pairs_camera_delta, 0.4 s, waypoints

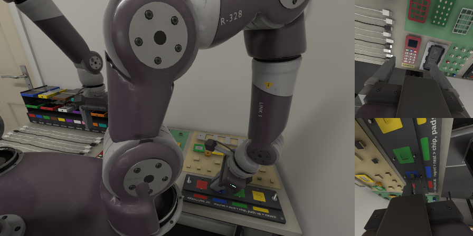R 120 202 513, -28 64 71, -34 63 -70, 10. L -271 31 605, -1 90 44, 98 10 -19, 94. Base. Camera 438, 1 -90 -44

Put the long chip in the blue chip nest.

R: position x=+0 y=+0 z=+0 rotation rx=-0.3 ry=+0.1 rz=-0.2 grip=+4 | L: position x=+0 y=-1 z=+0 | base forward=+0 left=+0 turn_left=+0.0
